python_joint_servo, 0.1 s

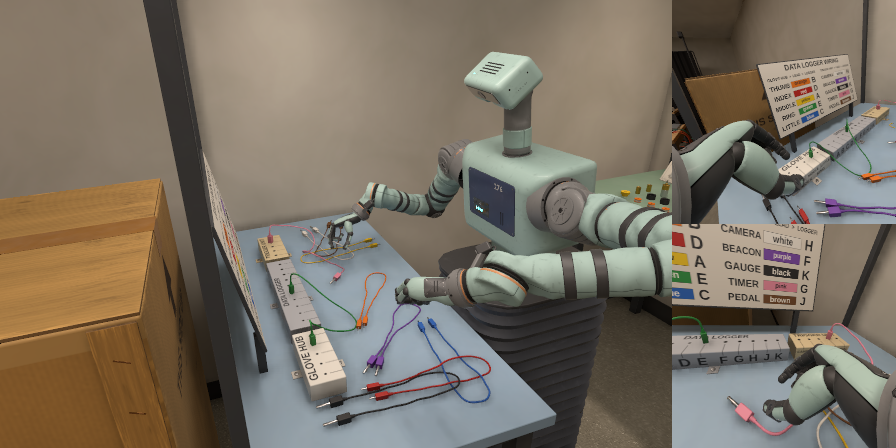R joints -7 41 9 136 55 -79 93, 411 -315 911, 34 50 -79, 82 -57 0, 16, tips 13 19 104, 13 59 105, 6 36 62. L joints 30 102 -29 124 133 -24 14, 439 242 1058, 1 -63 -77, -95 25 -21, 14, tips 13 -20 104, 13 -58 105, 5 -36 62. Torso joints 248. Base. Camera 766 888 1535, -26 -88 -40, -95 30 -5
right.servo_j([-0.127, 0.716, 0.162, 2.367, 0.958, -1.382, 1.618])
right.gripper.move(0.016)
right.move_thumb(0.013, 0.019, 0.104)
right.move_index(0.013, 0.059, 0.105)
right.move_middle(0.006, 0.036, 0.062)
left.servo_j([0.521, 1.773, -0.498, 2.162, 2.329, -0.417, 0.247])
left.gripper.move(0.014)
left.move_thumb(0.013, -0.020, 0.104)
left.move_index(0.013, -0.058, 0.105)
left.move_middle(0.005, -0.036, 0.062)
torso.move(0.248)
base.move(0.000, 0.000, 0.000)

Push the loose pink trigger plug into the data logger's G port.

right.servo_j([-0.221, 0.497, 0.131, 2.398, 0.684, -1.251, 1.654])
left.servo_j([0.522, 1.772, -0.500, 2.160, 2.327, -0.418, 0.248])
